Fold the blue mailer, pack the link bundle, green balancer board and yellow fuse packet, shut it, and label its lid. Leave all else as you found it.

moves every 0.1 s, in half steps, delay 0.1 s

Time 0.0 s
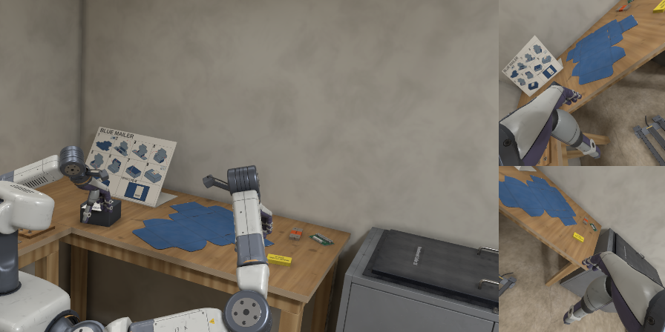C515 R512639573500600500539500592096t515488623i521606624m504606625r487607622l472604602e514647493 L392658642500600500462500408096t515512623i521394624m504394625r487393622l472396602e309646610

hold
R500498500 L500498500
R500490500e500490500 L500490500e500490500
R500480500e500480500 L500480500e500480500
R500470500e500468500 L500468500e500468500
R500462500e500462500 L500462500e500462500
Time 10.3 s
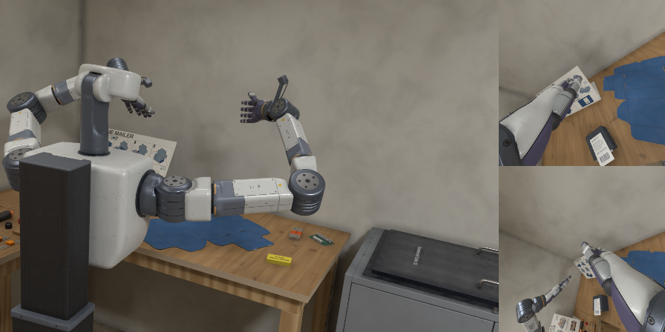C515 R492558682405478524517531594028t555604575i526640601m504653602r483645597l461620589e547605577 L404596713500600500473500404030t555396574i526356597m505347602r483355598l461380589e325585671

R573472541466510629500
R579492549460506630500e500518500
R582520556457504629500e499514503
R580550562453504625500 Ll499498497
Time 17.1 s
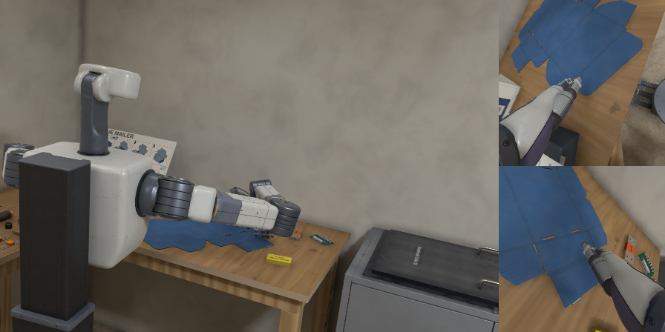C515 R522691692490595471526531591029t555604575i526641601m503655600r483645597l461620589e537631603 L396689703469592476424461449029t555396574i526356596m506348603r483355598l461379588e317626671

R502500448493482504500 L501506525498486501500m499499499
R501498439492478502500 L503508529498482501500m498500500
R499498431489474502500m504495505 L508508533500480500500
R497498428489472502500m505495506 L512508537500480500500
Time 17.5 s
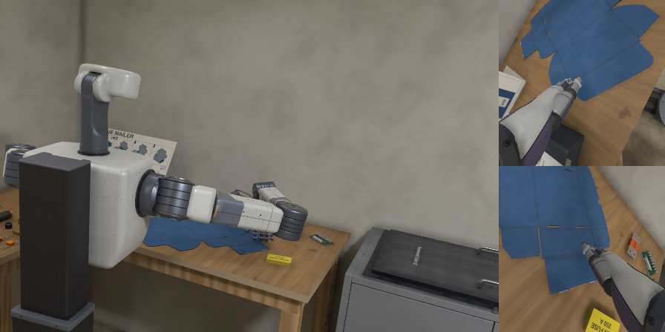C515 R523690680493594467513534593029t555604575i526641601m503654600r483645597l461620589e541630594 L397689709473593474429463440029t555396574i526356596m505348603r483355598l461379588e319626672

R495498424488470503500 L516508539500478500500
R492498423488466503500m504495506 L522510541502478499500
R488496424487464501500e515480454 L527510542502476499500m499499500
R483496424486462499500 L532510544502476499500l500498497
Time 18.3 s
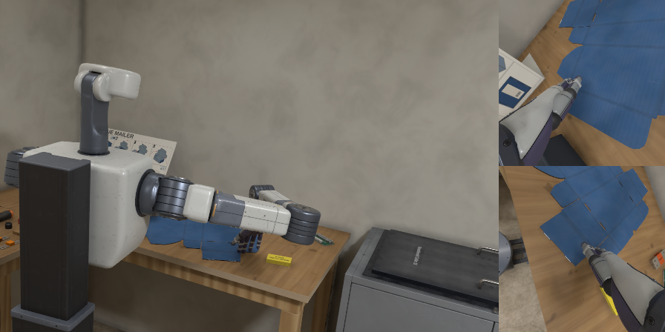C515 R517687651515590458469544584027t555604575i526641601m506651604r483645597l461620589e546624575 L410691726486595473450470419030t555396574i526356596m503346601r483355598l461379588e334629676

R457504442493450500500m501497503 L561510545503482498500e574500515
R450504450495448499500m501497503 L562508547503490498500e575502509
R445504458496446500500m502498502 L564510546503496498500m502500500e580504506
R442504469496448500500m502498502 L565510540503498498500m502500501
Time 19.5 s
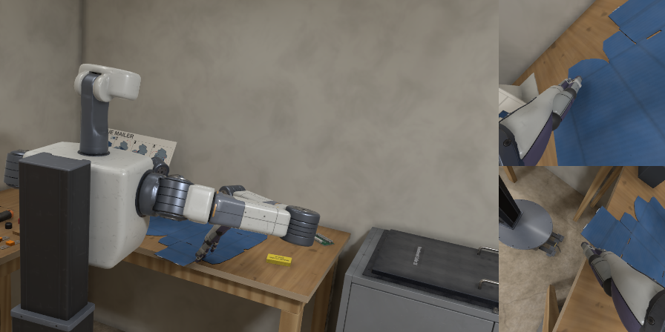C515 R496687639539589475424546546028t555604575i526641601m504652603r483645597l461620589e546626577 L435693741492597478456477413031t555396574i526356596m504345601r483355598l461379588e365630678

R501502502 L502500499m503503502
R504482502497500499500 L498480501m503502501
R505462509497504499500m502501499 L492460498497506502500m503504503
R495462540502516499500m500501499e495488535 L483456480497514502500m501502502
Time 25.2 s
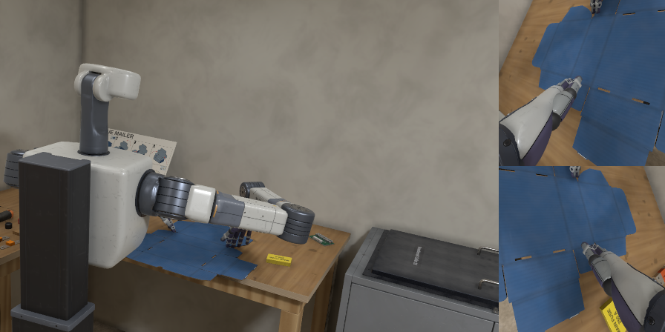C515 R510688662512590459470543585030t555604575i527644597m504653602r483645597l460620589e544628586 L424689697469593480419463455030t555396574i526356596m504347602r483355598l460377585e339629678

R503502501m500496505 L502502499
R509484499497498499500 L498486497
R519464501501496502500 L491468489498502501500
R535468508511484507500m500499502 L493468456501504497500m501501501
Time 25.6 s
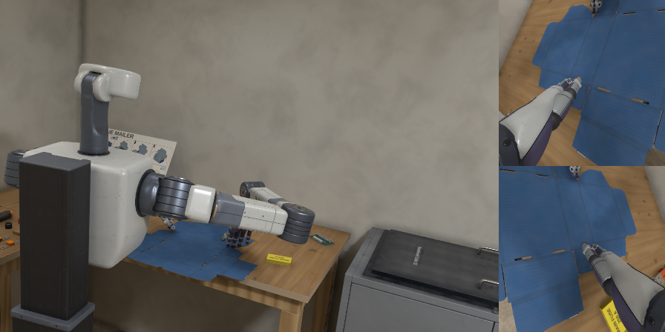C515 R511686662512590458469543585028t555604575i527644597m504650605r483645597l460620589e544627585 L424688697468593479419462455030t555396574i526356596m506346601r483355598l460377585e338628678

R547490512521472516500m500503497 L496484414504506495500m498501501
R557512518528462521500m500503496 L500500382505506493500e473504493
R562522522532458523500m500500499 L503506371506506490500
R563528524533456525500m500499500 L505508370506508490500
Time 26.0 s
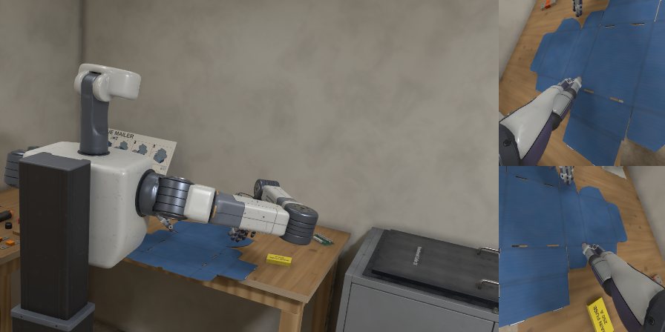C515 R520685665509596474449526582028t555604575i527644597m504650606r483645597l460620589e545627579 L423685679472595484416467457030t555396574i526356596m505347602r483355598l460377585e333628676

R564528525535454524500m500503496 L506510367506508490500
R564528525535456524500m500505494 L506510367504508491500
R564528525534456522500 L505510365504506491500
R560528523533458520500 L504510368504506491500e540538497
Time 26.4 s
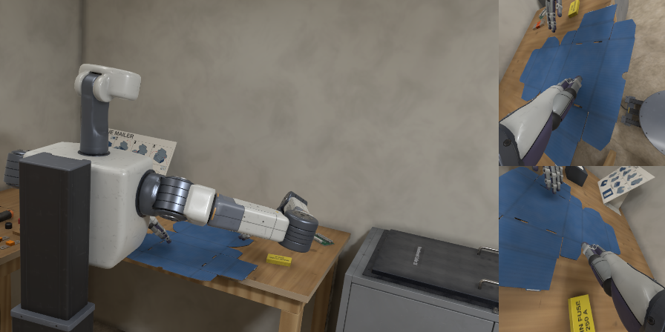C515 R532690671496600498424498565028t555604575i527644597m504650606r483645597l460620588e544633580 L424687653478597489412476460030t555396574i526356596m505347602r483355598l460377585e335635675

R554528522530462520500 L504512372506508490500e552540497
R543524519523470516500m500499500 L504520405505506493500
R530522515518478510500 L501532439502504496500
R515518510510486506500m500503495 L501540474502502496500
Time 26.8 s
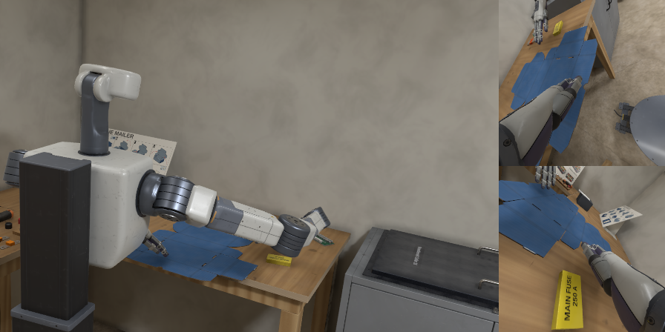C515 R541695675481597514413477543027t555604575i527644597m504649608r483645597l460620588e539640591 L425690631484598494409482463030t555396574i526356596m505347602r483355598l460377585e343643674

R503516505 L499542491501502495500
R495516503 L498540501502500492500
R490516503 L498538504502500492500
R480518509 L500534504502500492500
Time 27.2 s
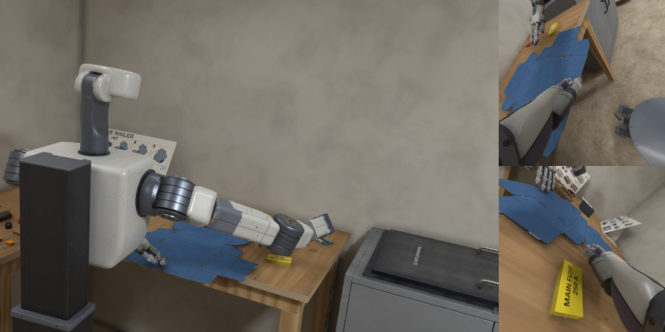C515 R542698677479596516411474538028t555604575i527644597m504650606r483645597l460620588e537641594 L425698629488599495408487463030t555396574i526356596m505346602r483355598l460377585e339648671

R467518515m500499500e498504501 L500528504503500494500
R444518523m500503496 L502518503
R428516531m500504495 L501508502501500497500
R416514535
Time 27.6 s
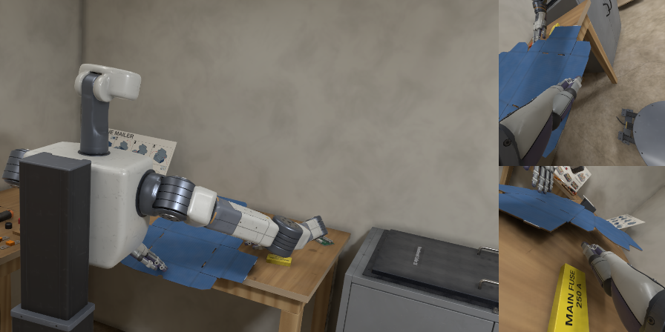C515 R535701679479596516411474539027t555604575i527644597m504648608r483645597l460620588e537642594 L426702630492600497407491463030t555396574i526356596m505346601r483355598l460377585e337650669

R415510536
R411508538l500502497 Lm499501501
R417506537e488508519 L501500502
R442504524 L500486500498500504500
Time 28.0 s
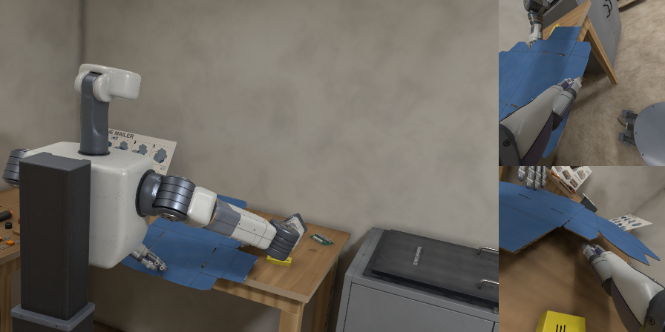C515 R516704688479596516411474539028t555604575i527644597m504650606r483645597l460621588e534646597 L426702630493600497407492463030t555396574i526356596m505347602r483355598l460377585e336651669

R477500511 L500470500497498506500
L504464500499496505500e526478517
R502500499 L512464505501492502500
L523474516507482489500m500499500
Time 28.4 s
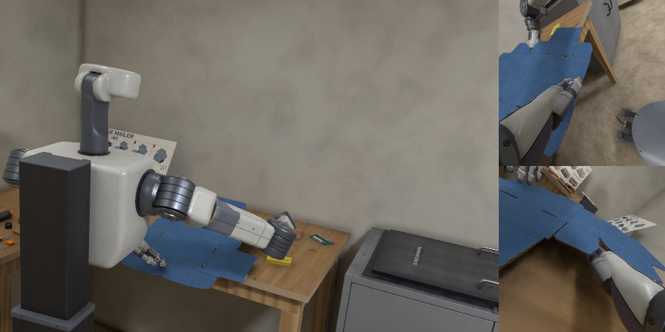C515 R511704690479596516411474539028t555604575i527644597m504650606r483645597l461620588e534646598 L426697630490599496408489462030t555396574i526356596m504347602r483355598l460377585e340647672

L535486528512470477500
L546502535516460472500
L554514540518456475500m501500499
L558524543519456477500m501500500
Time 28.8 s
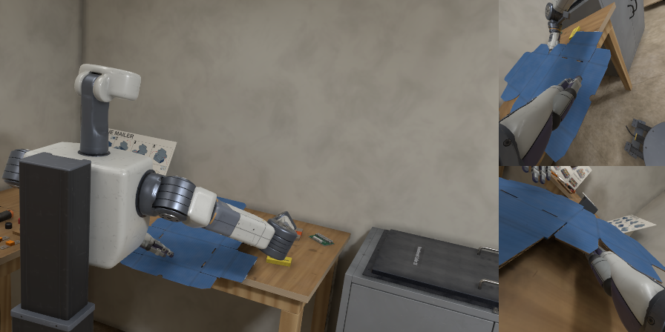C515 R511704690479596516411474539028t555604575i527644597m504650606r483645597l461620588e534646598 L434695636505600503418506443030t555396574i526356596m504346602r483355598l460377585e345655668

L558532543518456480500e553550471
L545538534514464485500
L530542524509476492500
L513544511502488499500
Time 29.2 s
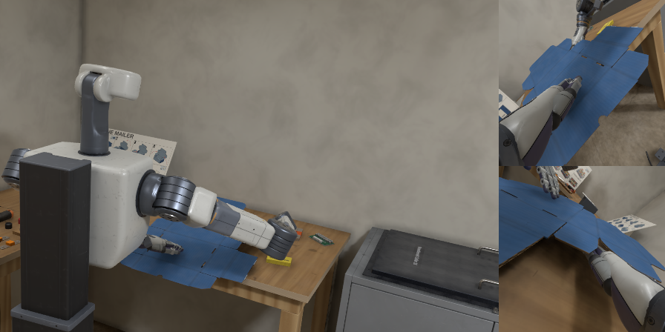C515 R511704690479596516411474539028t555604575i527644597m504650606r483645597l461620588e534646598 L445701644514598517438522424030t555396574i526356596m505346602r483355598l460377585e353664663

L502542503494494506500m499503502
L498544501487498510500m499504504r500501500
Rt500500499 L498546501484500512500i500502502r500503504e499502498
L497542502484502512500i501503504m499508510r500504505
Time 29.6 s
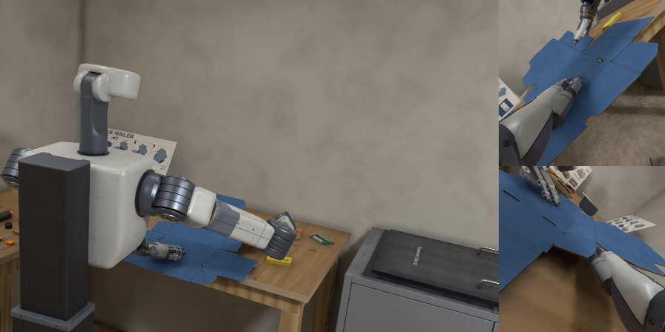C515 R511704689479596516411474539028t555604575i527643597m504650606r483645597l461620588e533646598 L446706645514597518441523422034t555396574i526353593m505341594r482351592l460377585e353666661

Li501504505m499510513r500505506
Rt500501499 Li502505507m499511514r501507509
Rt502500499 L497530502483500515500i502506508m499513516r501509512l500502502
Li502507509m499514517r501511513
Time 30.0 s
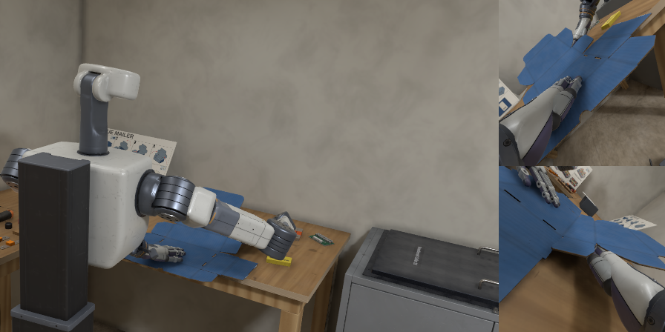C515 R511704689480596517411475539028t555604575i527643597m504650606r483645597l461620588e533646598 L446707645515597518441523422036t555396574i526351589m504339592r482349589l460376584e353666661

Li502507509m499515518
Li502508510m499515518l500502502
R501498506500498500500t500501499 Li502509511m499516518r501512513
R501488522505494497500 Li503510511m499516518r501512513l501502502
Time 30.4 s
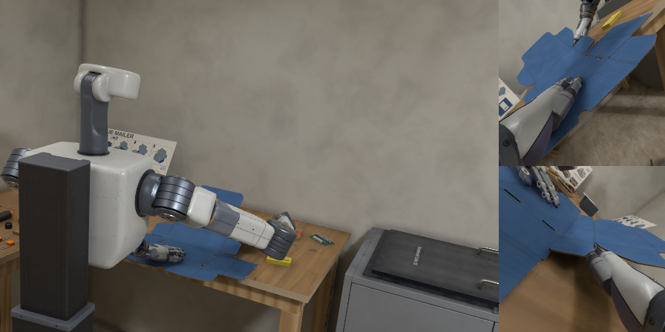C515 R511704690480596517411475538028t556603575i527643597m504650606r483645597l461620588e533646598 L446707645514597519442524422034t555396574i526353592m504341595r482351592l460377585e354666661

R500476539510490494500i499501499 Li503511512m499514516r501512514l501502502
R496458537507488491500t500501498 Li503512512m499515516r502512514l501501501
R491446517497486488500t501500498 Li503511512m500516517r502511512l500500501
R486440492488484484500t501500499i500499501 Li503512512m499517517r502513513
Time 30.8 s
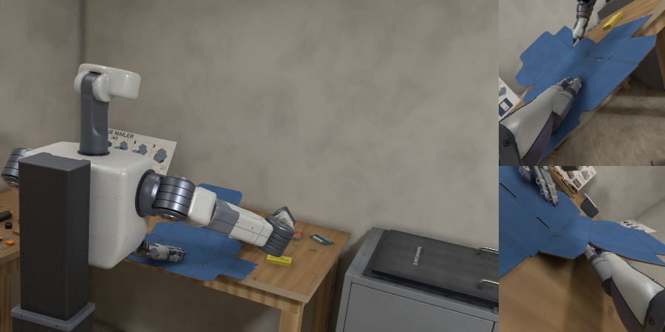C515 R511698695483596520408477531028t555604574i526644596m504650606r483645597l461620588e532643603 L446707645515597519442524422033t555396574i526355594m504343597r482353595l461379586e354666661

R483442475484484481500 Lm499518518r501513513l500499500
R478452462480484482500t500501498e518456499 Li502512513m499519518l500499499
R475464454475486482500t501501498 Lm499519518r501513513
R473476446471490482500 Li502512513m499519518r501514513
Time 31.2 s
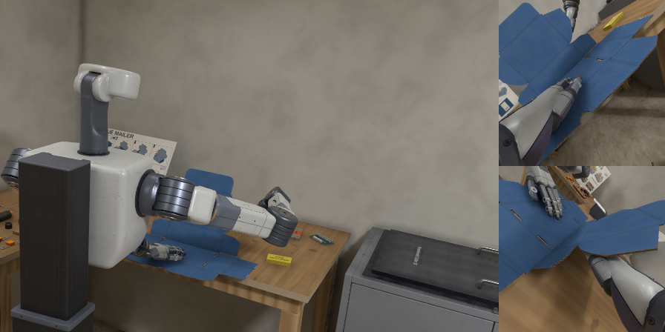C515 R507688689494600508403493522027t552605575i526643597m504650606r483645597l461621588e535635603 L447706646515597520442525422032t555396574i527355595m505344598r482354596l461378586e354666661

R476486442470494480500 Lm499519518r502514514l500501500
R479494440467498480500t506499498 Li503511511m499519518
R479496440467502480500t507498499 Lm499520519l500501500
R483494443467508480500t507498499 Ll499497496
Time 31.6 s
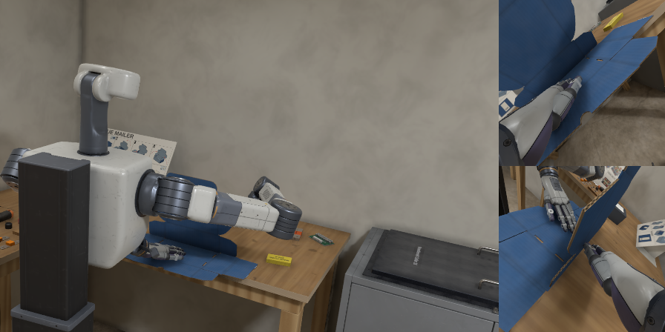C515 R503685676508599487402511519026t552606573i526643597m504650606r483645597l461621588e537631602 L447706646515597520442525422031t555396574i527356596m505345599r482354597l461380589e354666661

R486494444472514477500t507498500 Lm499521519
R489500446486516476500t506498500 Li502511510m498521520r501514513l499496495
R490506450501514478500i501500500e522482459 Lm498522520l499497496
R495508468506508487500t499500501 Li502512511
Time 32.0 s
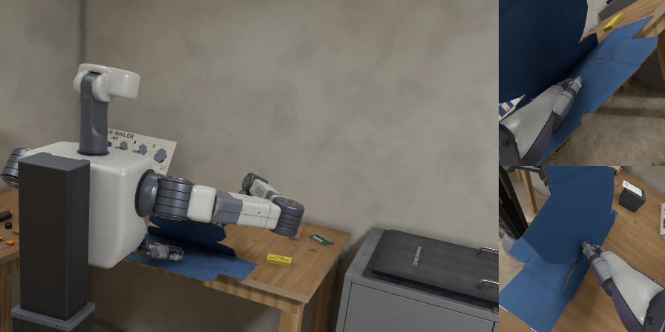C515 R500684665521594472408529526029t559603573i523644596m504650606r483645597l461621588e540628598 L447706646516597520442525422031t555396574i527356597m505345600r482355597l461379587e354666661

Rt497501501m501503496 Ll500501500
R501506497t496501501i505498503m502503496
Ri506497503m503503496 Lm498522520
Rm503503495 Lm498523520l499496495
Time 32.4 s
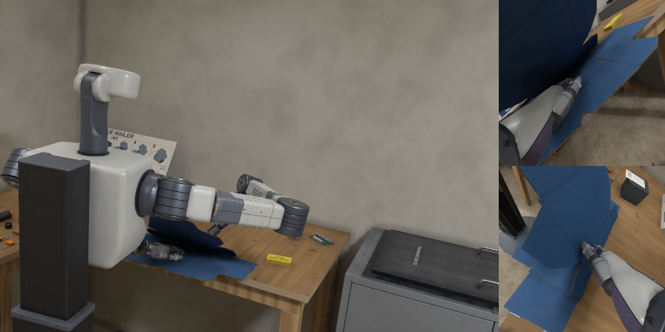C515 R500684662524594474410531531030t556604574i521645594m502652604r483645597l461621588e541627595 L447706646515597520442525422030t555396574i527357597m505345600r482355598l461381590e354666661

R502506499497494499500i507497504m503503495
Ri508497504m503503495 Li502511510r502513512l499496495
Ri509496505m504502495
Ri509495505m504499499 Lm498523520
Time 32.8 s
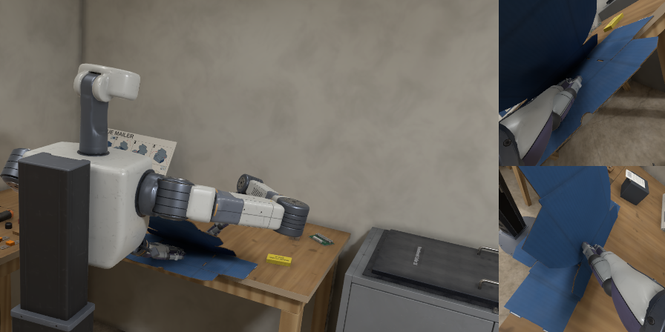C515 R500684662524594474410531531030t555604574i522646594m503653603r483645597l461621588e541627596 L447706646516597520442526422030t555396574i527357597m505345601r482356598l460379587e354666661

Ri510495506m503501495 Li502511511m498524520l500501500
Ri511494506m501502495
Ri511494506m500502498
Ri512494506m498500502 Li502510510m498524520l499497496
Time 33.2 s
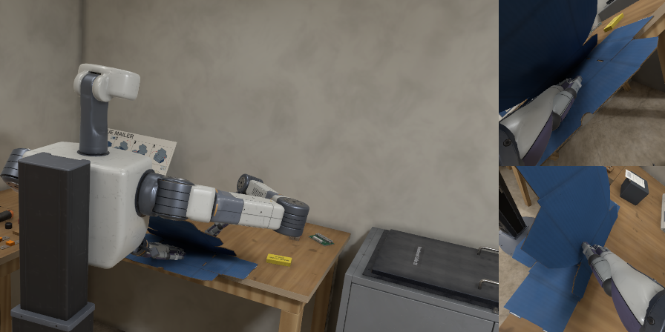C515 R500683662523594474410531531031t555604574i523645595m507654598r483645597l461621588e541627596 L447706646516597520442526422030t555396574i527357598m505346601r482356598l461381590e354666661

Ri512494507m498501501 Lr502512511l499496495
Ri513493507m498499503 Li502510509m498525520l499496494
Ll500497496
Ri513493506l499502497 Li502509509
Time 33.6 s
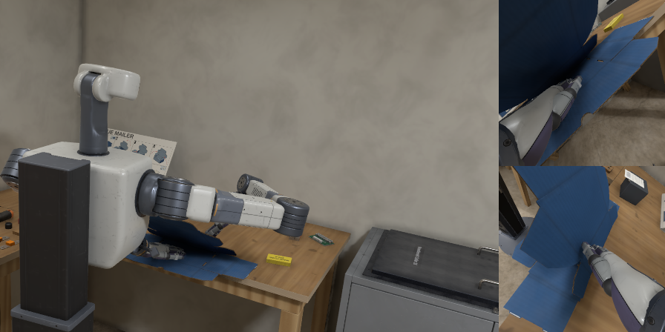C515 R500683662523594474410531531031t555604574i525644596m504655600r483645597l461621588e541627596 L447706646516597520442526422029t555396574i527358598m505346601r482356598l460379588e354666661

R502508503498490501500m500499501 Lr502511511
R510508533501482513500i512493506 Li502509508
R519508568507472528500l500502497 Li502509508r502511511
R528510591522472534500i508495504
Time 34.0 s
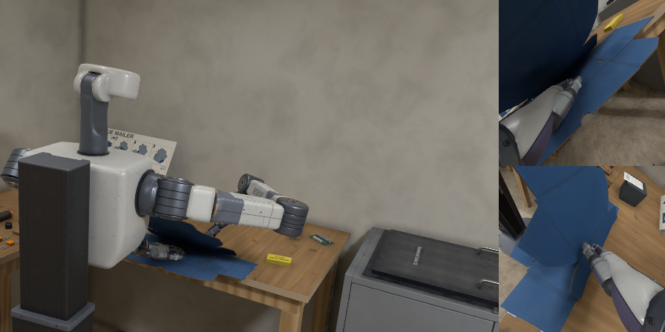C515 R500684666519595476407525527028t555604574i534641599m504653602r483645597l460621588e539629599 L447706646516597520442526422030t555396574i527357597m505346601r482355598l461379588e354666661

R533514599538482533500 Lr502511510
R538520596546498531500i500499501 Li502509509m498526521
R540524588545506529500i495504497
R530520559530508520500i492505496
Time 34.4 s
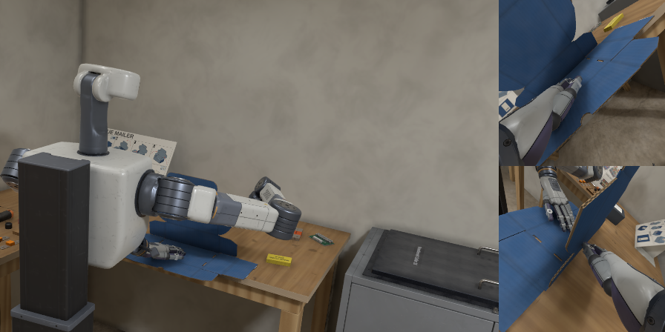C515 R506686685498600501402497521026t555604574i538637602m504653602r483645597l461621588e535636603 L447706646515597520442525422030t555396574i527357597m504346601r482356598l461379588e354666661

R514512529i492505496 Li502508509m498526522
Ri493503497 Lm498527522
Li502508508
Li502507508r502510510
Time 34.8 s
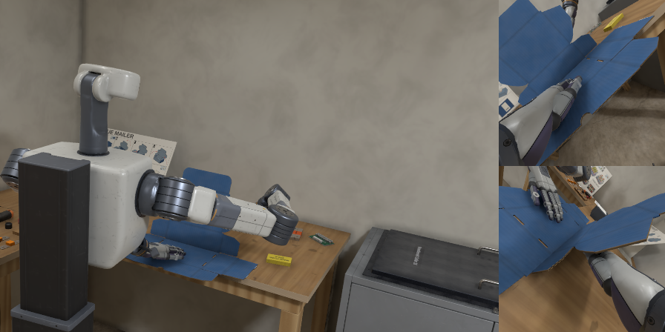C515 R508688691492599510403490523029t555604574i528643597m504653602r483645597l461621588e534637604 L447706646516597520442525422030t555396574i527357597m504346601r482355598l461379588e354666661

hold
Rt501500500 Li502507507
R503506505 Li502508508m498528523
Li502509508
